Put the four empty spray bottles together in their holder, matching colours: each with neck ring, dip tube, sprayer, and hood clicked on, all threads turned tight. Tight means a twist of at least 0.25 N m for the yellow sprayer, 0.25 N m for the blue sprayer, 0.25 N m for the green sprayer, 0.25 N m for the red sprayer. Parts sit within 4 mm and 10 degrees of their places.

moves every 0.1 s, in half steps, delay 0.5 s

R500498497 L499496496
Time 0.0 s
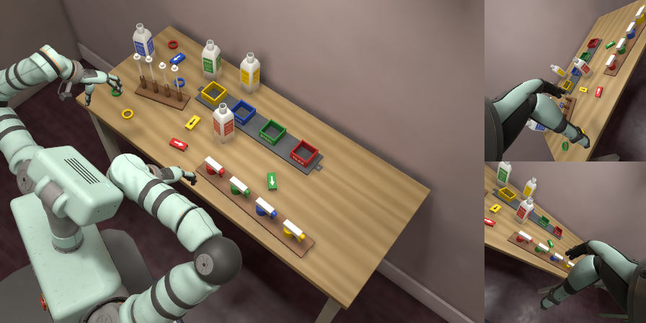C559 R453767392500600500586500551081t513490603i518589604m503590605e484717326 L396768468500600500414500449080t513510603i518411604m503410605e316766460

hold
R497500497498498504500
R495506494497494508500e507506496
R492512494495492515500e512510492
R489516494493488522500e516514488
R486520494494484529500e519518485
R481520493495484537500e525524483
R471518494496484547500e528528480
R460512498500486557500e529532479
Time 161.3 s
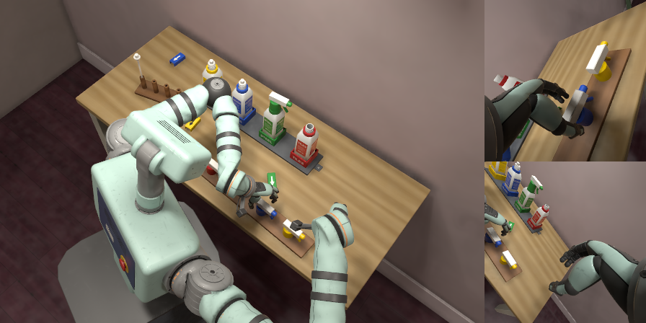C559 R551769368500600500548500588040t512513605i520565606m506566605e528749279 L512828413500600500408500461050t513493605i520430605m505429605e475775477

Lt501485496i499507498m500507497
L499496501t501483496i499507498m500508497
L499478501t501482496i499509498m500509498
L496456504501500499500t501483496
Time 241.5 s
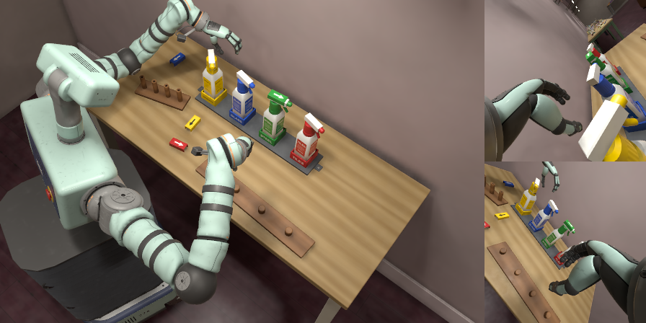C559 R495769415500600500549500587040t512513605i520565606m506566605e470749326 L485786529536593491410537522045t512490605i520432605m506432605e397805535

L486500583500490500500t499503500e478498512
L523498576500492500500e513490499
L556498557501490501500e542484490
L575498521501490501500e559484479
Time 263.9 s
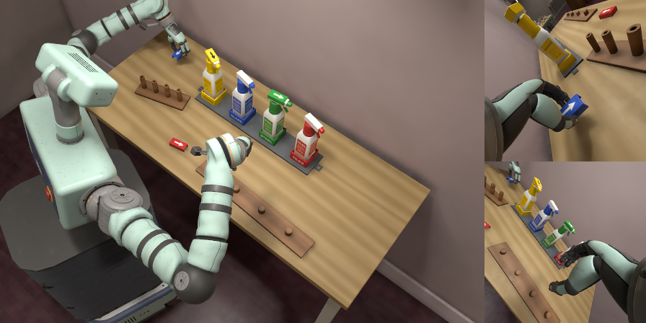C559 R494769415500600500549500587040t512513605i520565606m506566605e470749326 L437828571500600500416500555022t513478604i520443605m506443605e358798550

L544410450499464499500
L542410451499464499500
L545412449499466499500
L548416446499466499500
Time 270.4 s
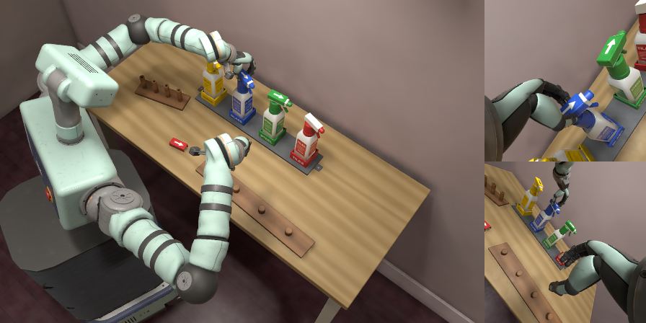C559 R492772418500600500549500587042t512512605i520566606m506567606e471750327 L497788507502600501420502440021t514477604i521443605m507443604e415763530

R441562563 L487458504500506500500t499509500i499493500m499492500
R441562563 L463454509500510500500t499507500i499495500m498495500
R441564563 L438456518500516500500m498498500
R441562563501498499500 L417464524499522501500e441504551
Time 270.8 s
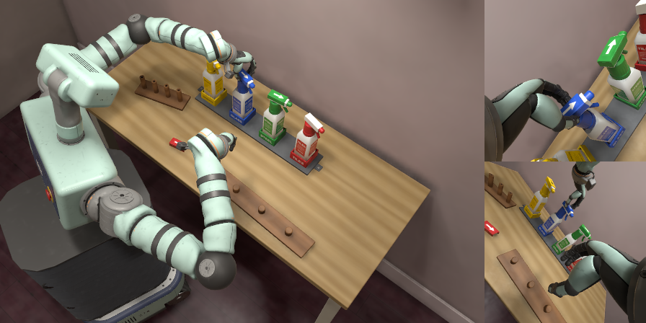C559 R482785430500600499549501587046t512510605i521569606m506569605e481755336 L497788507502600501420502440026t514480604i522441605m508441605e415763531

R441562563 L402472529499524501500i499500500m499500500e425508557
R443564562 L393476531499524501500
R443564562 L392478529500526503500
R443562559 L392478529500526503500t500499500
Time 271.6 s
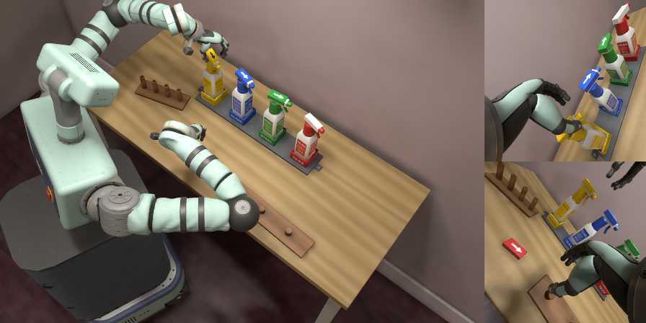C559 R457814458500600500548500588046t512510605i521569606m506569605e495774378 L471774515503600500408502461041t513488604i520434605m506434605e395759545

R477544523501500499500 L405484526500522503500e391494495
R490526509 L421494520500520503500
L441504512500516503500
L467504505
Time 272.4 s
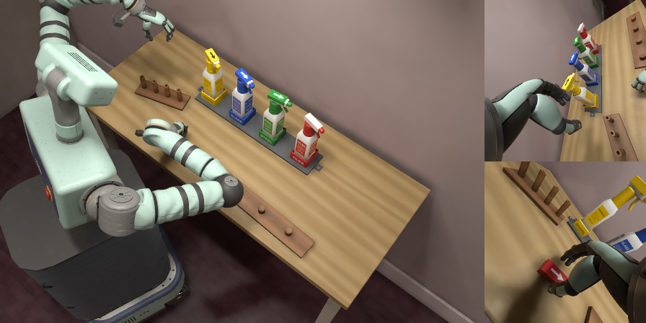C559 R441837476500600500547500588046t512510605i521569606m506569605e486795405 L429768527501600500400501496040t513487604i520434605m506434605e346757552

R497496497
hold
hold
hold
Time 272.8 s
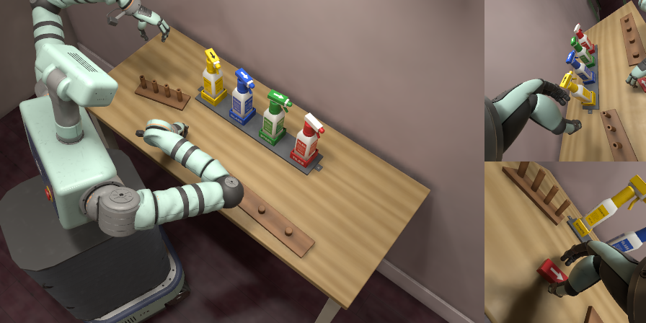C559 R442837476500600500547500588046t512510605i521569606m506569605e486795404 L427769528500600500400500498040t513487604i520434605m506434605e340755550

hold
L499498496
R500496497 L500498494
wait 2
L499496496
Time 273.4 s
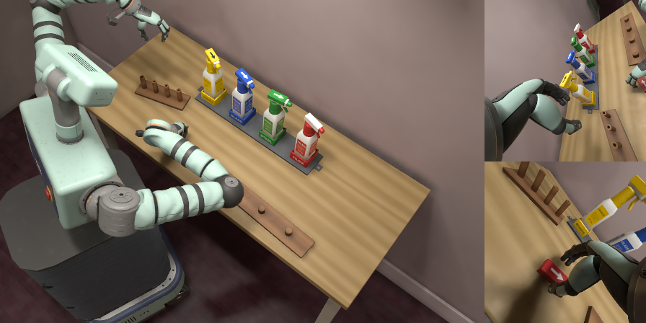C559 R441837476500600500547500588046t512510605i521569606m506569605e486795404 L427769528500600500400500498040t513487604i520434605m506434605e340755550

hold
R500500497t500503500i499498500m500497500
R500510497t500508500i499492500m500492500
R499522499t500512500i500488500m500488500
R497520497t500512500i500488500m500489500
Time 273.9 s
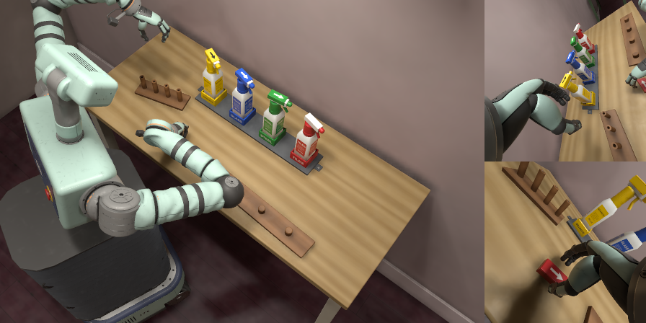C559 R442837476500600500547500588046t512510605i521569606m506569605e486795404 L427769527500600500400500498040t513487604i520434605m506434605e341755550

R500510497t501504499i500498499m500498499
Rt501507498i499497499m499496498
Rt501512497i499495499m499494498
hold
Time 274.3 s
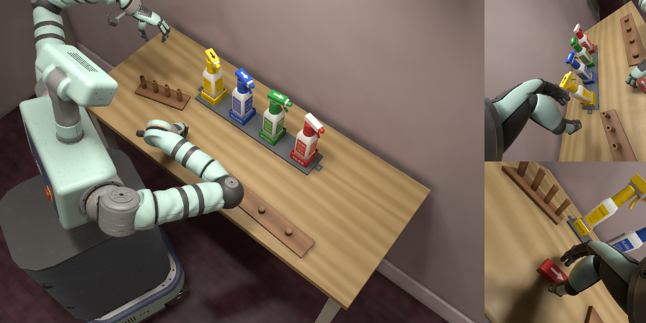C559 R442838476500600500547500588041t512513605i520566606m506565606e486796404 L427769527500600500400500498040t513487604i520434605m506434605e341755550

R499496499i500494499
R502482496500502500500t500511497m500494498
R507464496
R526454496500504500500
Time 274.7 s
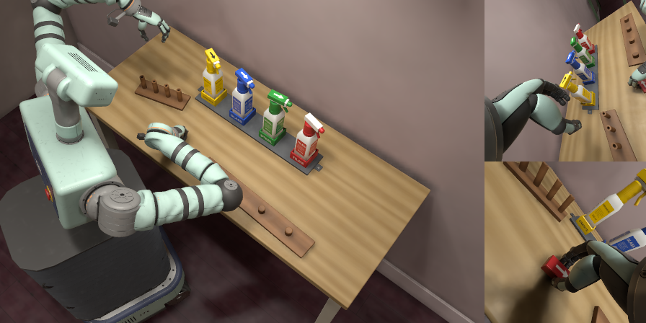C559 R442841476500600500547500588024t513521604i520558605m506558605e485798403 L427769527500600500400500498040t513487604i520434605m506434605e341755550

R544450493500506500500
R563450489500508500500
R576448489500510500500
R583446488500510500500
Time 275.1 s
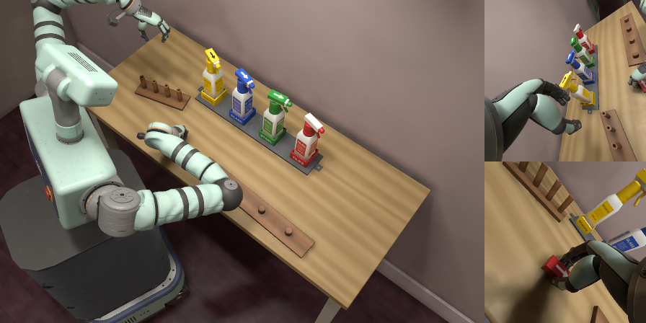C559 R442840476500600500547500588023t513522604i520557605m505557605e485797404 L427769527500600500400500498040t513487604i520434605m506434605e341755550

R586446488500510500500
R587446489500510500500
R586446488500510500500
R586446488500512500500
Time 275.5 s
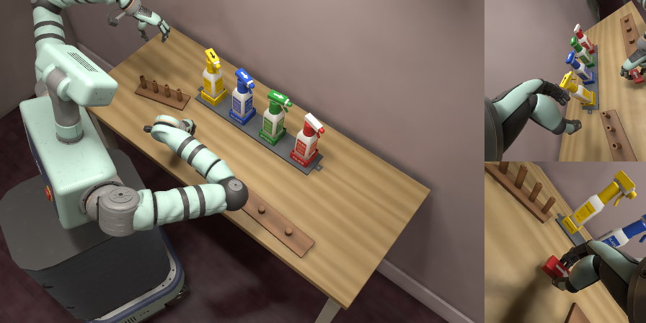C559 R451830475500600500551500586022t512522604i520557605m505557605e489789399 L427769527500600500400500498040t513487604i520434605m506434605e341755550

R588446488500512497500
R587446489500510497500
R586446488500510500500
R586446488500510500500
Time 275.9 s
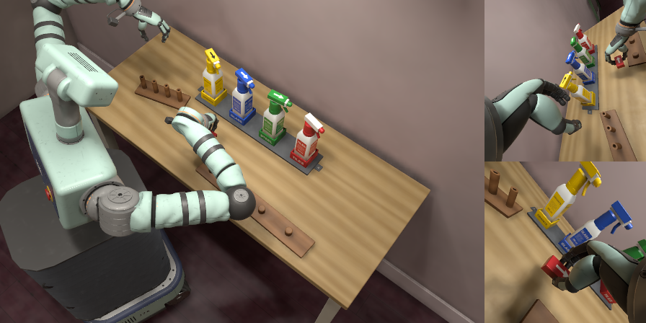C559 R470819473499600500557500582022t512522604i520557605m505557605e494781388 L427769527500600500400500498040t513487604i520434605m506434605e341755550

R586446488501510499500
R586446488500510497500
R586448488500512497500
R586446488501512499500 L499498499
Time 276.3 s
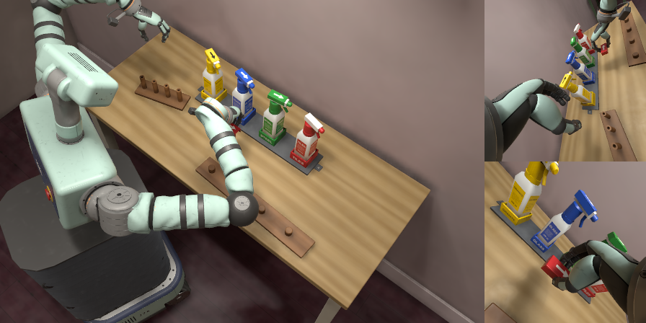C559 R490807471500600500564500577022t512522604i520557605m505557605e495773381 L427769527500600500400500498040t513487604i520434605m506434605e341755550

R586446488500510500500
R587448489499510499500
R588452488500510497500
R586462488500510497500
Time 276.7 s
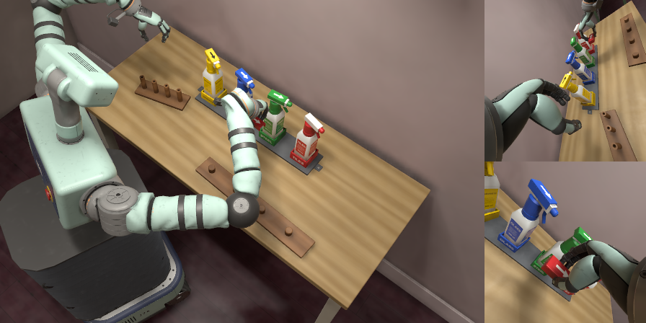C559 R509796468499600500570501572022t512522604i520557605m505557605e495768378 L427769527500600500400500498040t513487604i520434605m506434605e341755550

R581472489500510497500
R567494491501508499500
R547514493500506497500
R523514496500504497500
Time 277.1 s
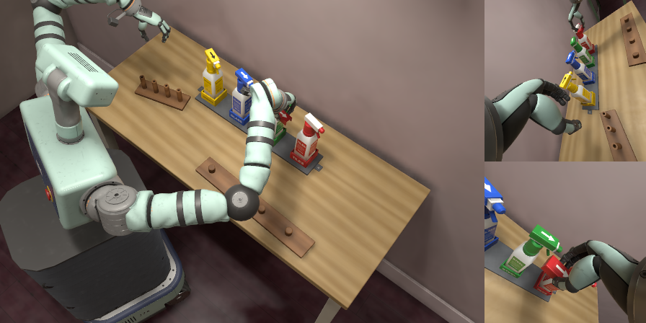C559 R529785466499600500575501566022t512522604i520557605m505557605e495763382 L427769527500600500400500498040t513487604i520434605m506434605e341755550

hold
hold
hold
hold
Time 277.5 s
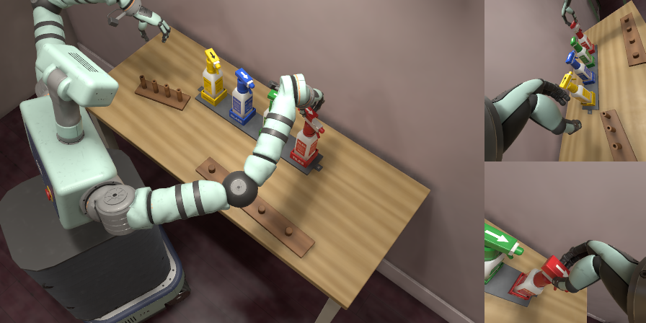C559 R546780464499600500579501561022t512522604i520557605m505557605e494760389 L427769527500600500400500498040t513487604i520434605m506434605e341755550

hold
hold
R497506497500500497500
R497514497502500496500
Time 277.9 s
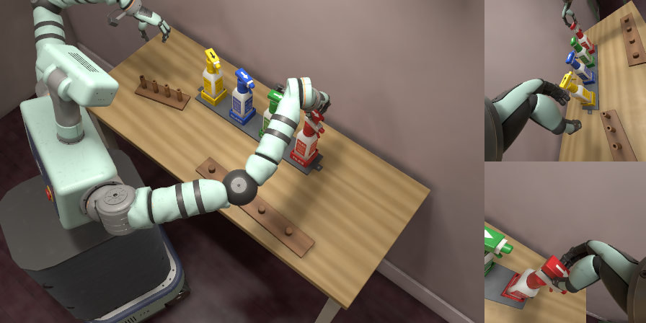C559 R550782464500600500580500559022t512522604i520557605m505557605e494761390 L427769527500600500400500498040t513487604i520434605m506434605e341755550

R499514496
R499512496
R497514497
R497512497
R499508499
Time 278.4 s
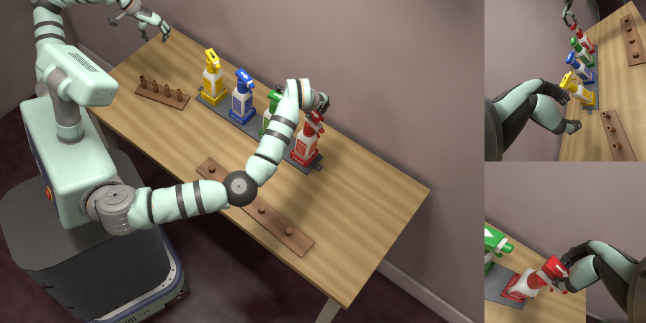C559 R550783464501600500580499559022t512522604i520557605m505557605e494762389 L427769527500600500400500498040t513487604i520434605m506434605e341755550

R499506499
hold
R497500497
hold
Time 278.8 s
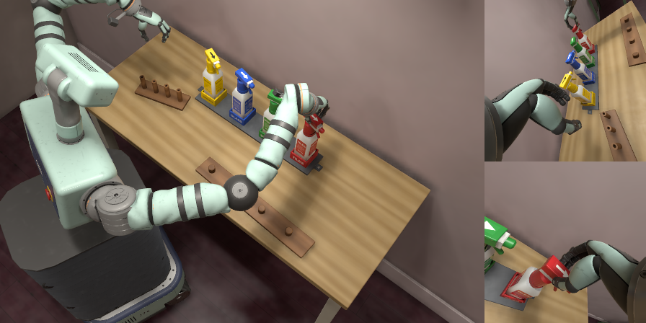C559 R550787464502600500580498559022t512522604i520557605m505557605e494764388 L427769527500600500400500498040t513487604i520434605m506434605e341755550

hold
R499502499t501515496i499492498m500492498
R499506499t503527490i498486496m499486495
R499512499t505538481i497480492m499481491
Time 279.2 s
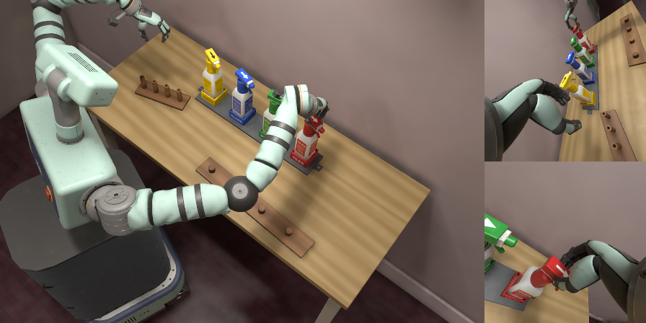C559 R550788464502600501580498559022t512522604i520557605m505557605e494765388 L427769527500600500400500498040t513487604i520434605m506434605e341755550

R499518499
R500524497t506539480i498480492m499480491
R500530497
R501530499
R501528499
R501518499
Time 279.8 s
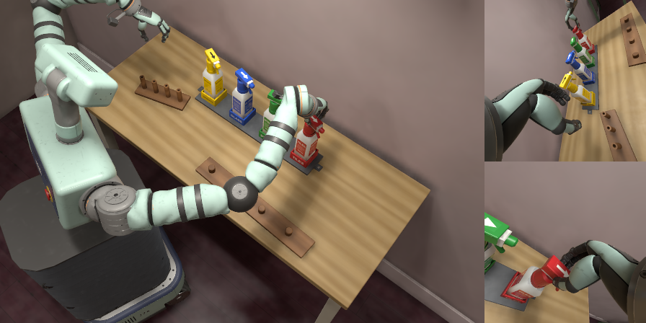C559 R549788464502600501580498559021t512523604i519556605m505556605e494765387 L427769527500600500400500498040t513487604i520434605m506434605e341755550

R503508497
R501504499
R500500497
hold
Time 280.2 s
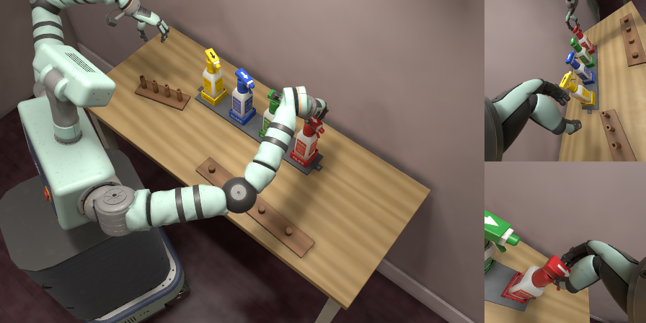C559 R549789464503600501581497559020t511524604i520556605m504556605e494766387 L426769527500600500400500498040t513487604i520434605m506434605e341756551

hold
R499500496t505531487i498485495m500484494
Rt501511497i499495499m500494498
R499498499t500499500i500501500m500501500
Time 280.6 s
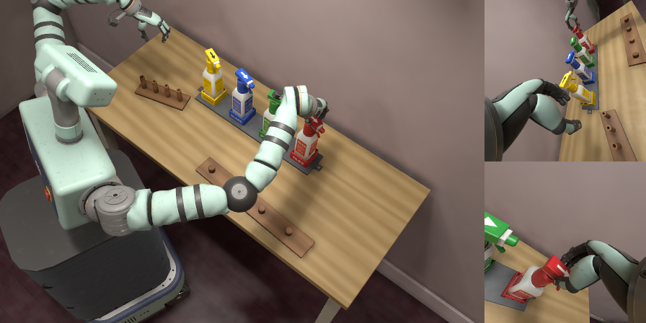C559 R550789464502600501580498559020t511523604i520556605m504556605e494766388 L427769527500600499400500498040t513487604i520434605m506434605e341756551

R499496499t500499500i500501500m500501500
Rt500499500i500502500m500502500
R497492497t500499500i500502500m500502500
R497476497t500494500i500506500m500506500
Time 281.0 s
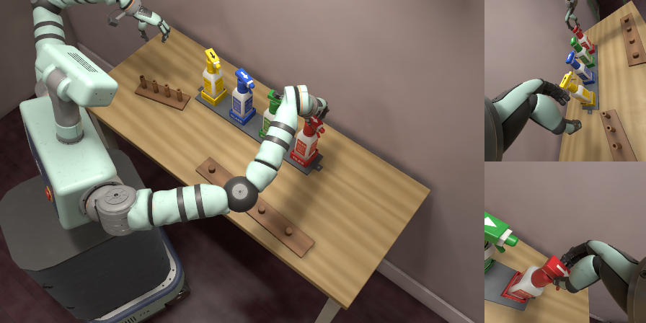C559 R550789464502600501580498559021t512523604i520556605m504556605e494766388 L427769527500600500400500498040t513487604i520434605m506434605e341755550

R496462496t501489500i500511500m500510500
R488452489t501487500i500513500m501512500
R478446485t501491500i500508500
R467444478499500501500t501496500
